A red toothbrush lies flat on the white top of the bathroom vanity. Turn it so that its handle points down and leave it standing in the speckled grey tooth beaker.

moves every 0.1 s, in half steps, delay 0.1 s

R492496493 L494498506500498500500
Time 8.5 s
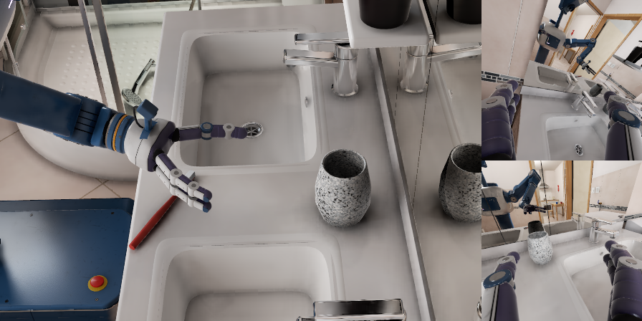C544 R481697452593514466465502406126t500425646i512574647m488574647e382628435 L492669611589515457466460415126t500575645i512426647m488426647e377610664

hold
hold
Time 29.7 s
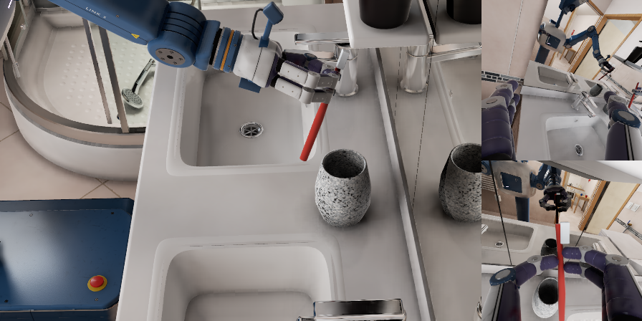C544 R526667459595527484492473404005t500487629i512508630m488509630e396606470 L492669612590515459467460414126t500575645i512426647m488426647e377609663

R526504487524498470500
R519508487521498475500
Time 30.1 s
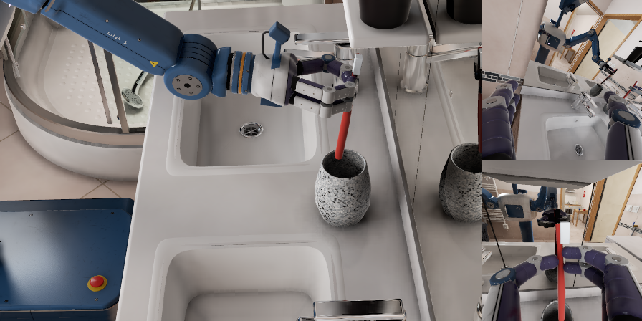C544 R532667457599512488489489401004t500487629i512508630m488509630e402613467 L492669612590515459468460414126t500575645i512426647m488426647e377609663

R497500496
hold
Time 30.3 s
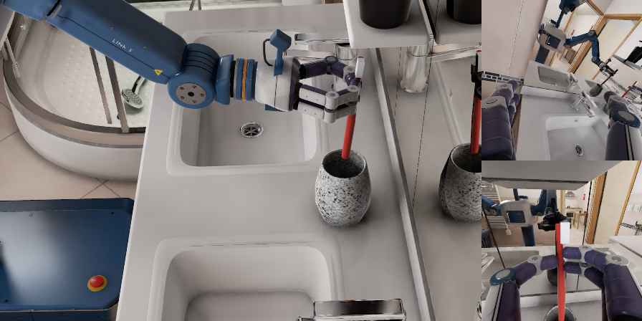C544 R533668456599507489490494401004t500487629i512508630m488509630e404615467 L492669612590515459468460414126t500575645i512426647m488426647e377609663

hold
hold
R500516500500502504500
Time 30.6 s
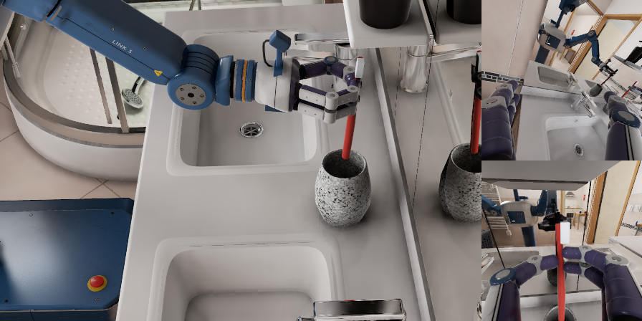C544 R533668456599507489490494401004t500487629i512508630m488509630e404615467 L492669612590515459467460414126t500575645i512426647m488426647e377609663

R504538500501502510500
R504560500501500514500
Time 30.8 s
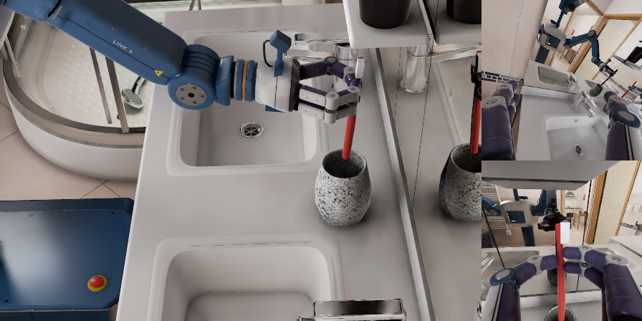C544 R533668456599507489490494401004t500487629i512508630m488509630e405616467 L492669612590515459467460414126t500575645i512426647m488426647e377609663

R503570499501500514500
R499576497502500513500
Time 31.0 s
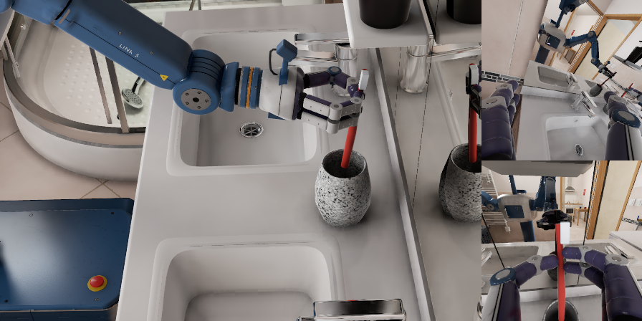C544 R534675456599513489490494401004t500487629i512508630m488509630e407618468 L492669612590515459468460414126t500575645i512426647m488426647e377609663

R498574499501500510500
R497568498501500510500
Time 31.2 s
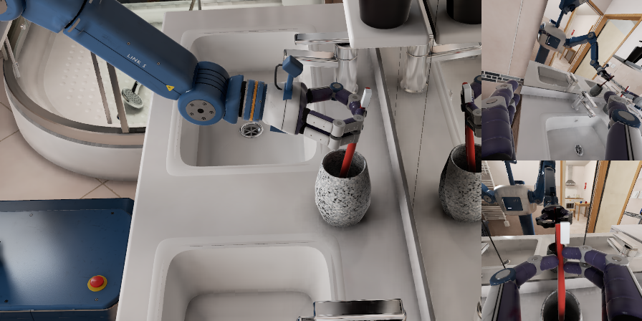C544 R535683456598518489490495401004t500487629i512508630m488509630e410621468 L492669612590515459468460414126t500575645i512426647m488426647e377609663

R497560498501500507500
R497548498502502505500
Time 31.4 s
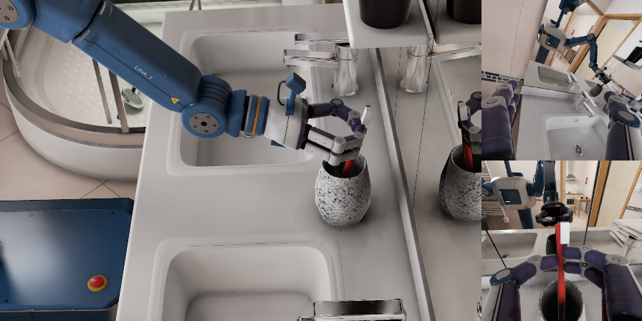C544 R535691456597521489490495401004t500487629i512508630m488509630e413624469 L492669612590515459468460414126t500575645i512426647m488426647e377609663

R496534500500502504500
R496516500
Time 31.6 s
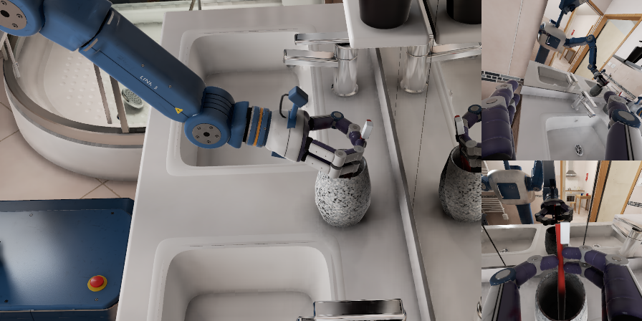C544 R535697456597523489490495401004t500487629i512508630m488509630e415627469 L492669612590515459468460414126t500575645i512426647m488426647e377609663

hold
hold
